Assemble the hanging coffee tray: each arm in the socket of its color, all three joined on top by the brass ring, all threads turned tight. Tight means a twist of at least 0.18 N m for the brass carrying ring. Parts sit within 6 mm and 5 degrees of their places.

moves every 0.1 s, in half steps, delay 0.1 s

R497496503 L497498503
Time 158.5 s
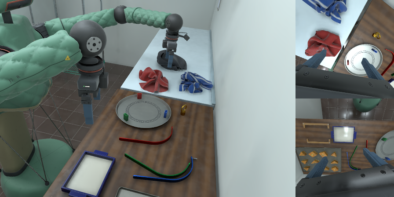C534 R467601378500600500499500600110e360589325 L540624526500600500502500400110e463587626

B501501496
B504504486
L497496500 B508508473
R499498502 B512512461
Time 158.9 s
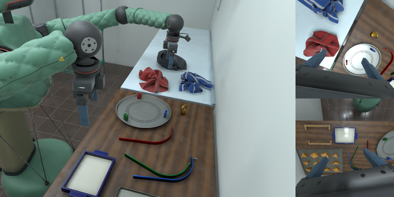C534 R462600373500600500503500600110e353589326 L542624518500600500497500400110e470587621

B515515451
B518518441
B520520433
B521520429
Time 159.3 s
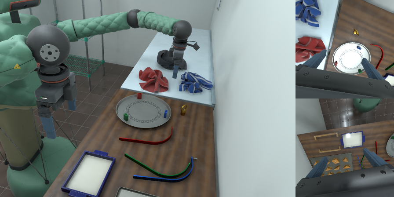C534 R443601359500600500521500598110e327589331 L547624487500600500480500402110e493587601

B522521425
B522521426
B522520430
B519518438
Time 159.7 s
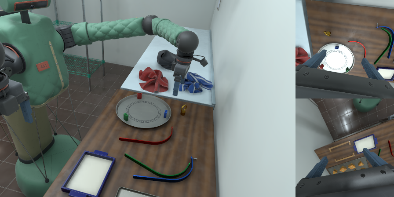C534 R415601345500600500542500591110e296589343 L544624448500600500459500409110e518587571

B516516444
B513513454
B510510466
B506506481
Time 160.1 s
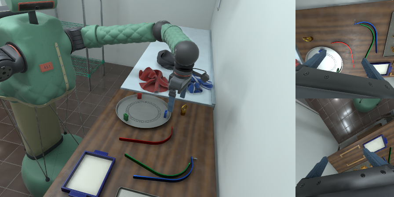C534 R395601339500600500554500584110e277589355 L538624422500600501446500416110e529587548

B502502493
hold
hold
hold
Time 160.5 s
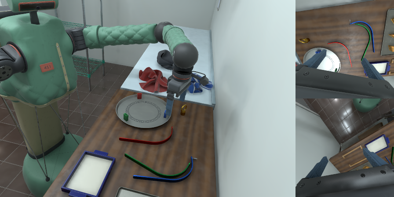C534 R393601339500600500555500583110e276589356 L537624420500600500445500417110e530587546

hold
hold
hold
hold
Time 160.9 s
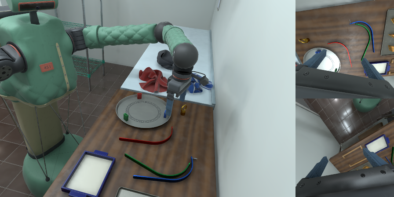C534 R394601339500600500555500583110e276589356 L538624420500600500445500417110e530587546

hold
R519506511502494507484e532476490 L500490516500490500482
R544516516504488514468e560460482 L500482531500478500465
R569524524506486515500 L502482559500470500500
R586530528506486515460 L504486585500466500460
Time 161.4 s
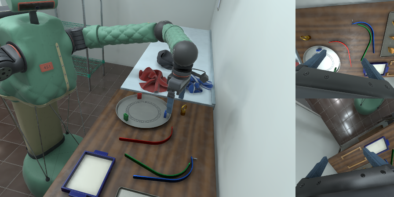C534 R400604341493600502550502586110e286582353 L538622425500600501455501411094e531585553

R589530531502488513460 L504490600500468500474
R588530530502490510460 L502494606500472500475e510506584
R589534528504490508460 L499496609500474500500e506504592
R589534528504490508460 L499498607499476502482e503508589
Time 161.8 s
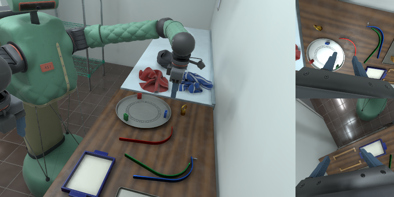C534 R420611347483598504542503591074e306569352 L539621447501600500476500403040e533585575

R590534527504492508460 L502500606499476502500e500512589
R590532527502492507460 L503502608500478500500e496512588
R589532528502492507473e620472504 L503502605502480501500e493514586
R587534527502494507500e621480506 L502502606502480501500e489518585
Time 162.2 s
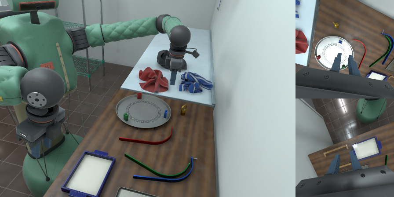C534 R441620353476597505535504593014e329560352 L539622470500600500494500400021e532587598

R589534525502494507500e624488508 L502504606500480500500e486518588
R590536527502492507500e627494511 L502504609500480500500e481520591
R589534528502492507500e629502515 L502504609500482500500e478520588
R587534527502492507500e625510517 L503504605500482500500e476522584
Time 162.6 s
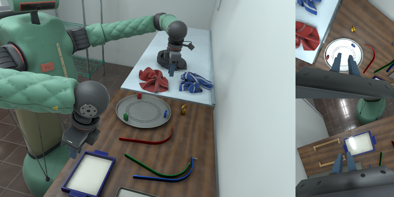C534 R461628358470595506530504595014e354558354 L540623493500600500509500400021e527591620

R589536525503492505500e627516521 L502504603502480501500e471522583
R587538524503492505500e626520525 L502504603502480501500
R584540524502492507500e623528528 L500504602500480500500
R584540524502492507500e625534532 L499504604500480500500
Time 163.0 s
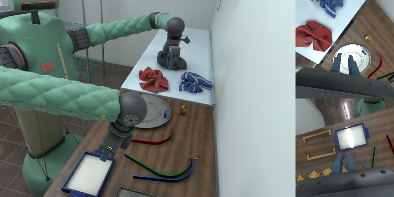C534 R481637364464593506524503597014e379561360 L541625517500600500524500403021e518596642

R583540523502492507500e624542537 L499504604502478501500
R586544523504492508500e626548543 L500502605500476500500
R583548523502490510500e626554549 L500504605500476500500
R578548522502490510500e622562551 L500504602502474501500
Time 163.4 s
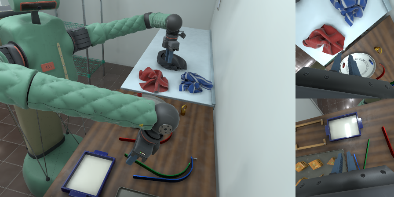C534 R501647369457590506518502598014e403569368 L541627540500600499541499409021e506602661

R575552519504488511500e620572557 L500504599503470500500
R570558517504488511500e616578561 L499504591501468498500
R551556514504490508500e594570553 L499502572500472500500
R528546508502494504500 L497500550500480500500
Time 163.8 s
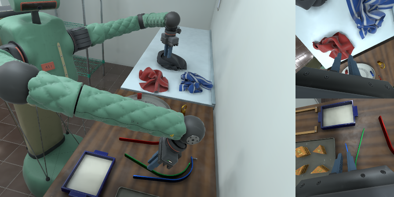C534 R517659374449586504509500600014e423581379 L542629561500600500560500420021e494608675

R507524501 L495496522
R498506499500500500500
L497496497
R497498500
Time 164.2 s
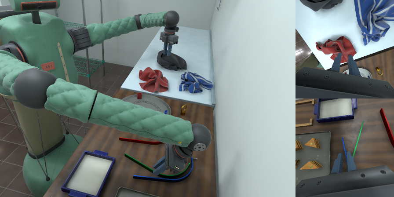C534 R520664374447585504508500600014e425584380 L542629566500600500565500424021e492609677

hold
hold
R494496498 L496494499
R491494498 L494492498
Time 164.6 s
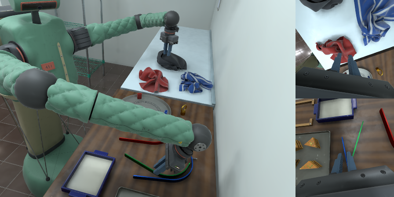C534 R520664375447585504507500600014e425584380 L542629566500600500565500424021e492609677

hold
hold
hold
R498522499
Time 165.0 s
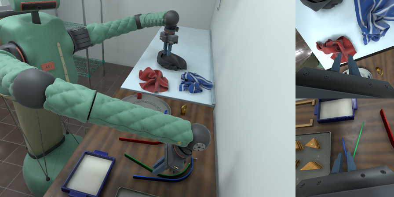C534 R519664374447585504508500600014e425584379 L542628566500600500565500424021e492609677

R500546497
R500552497e530544515 L497496497
R498542499
R497528500
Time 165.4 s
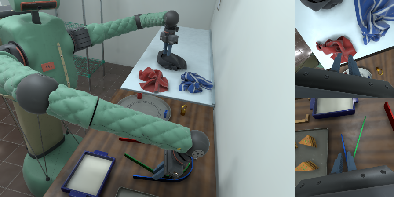C534 R520673374447585504508500600014e427589380 L542628565500600500565500424021e492609676

R494516500
R496504499
hold
hold
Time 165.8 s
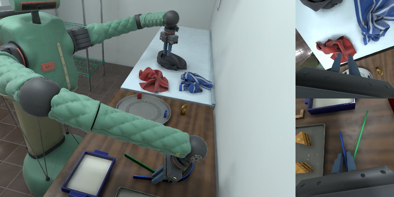C534 R520677374447585504508500600014e427591379 L542628566500600500565500424021e492609677

R497496500500498500486
hold
hold
hold
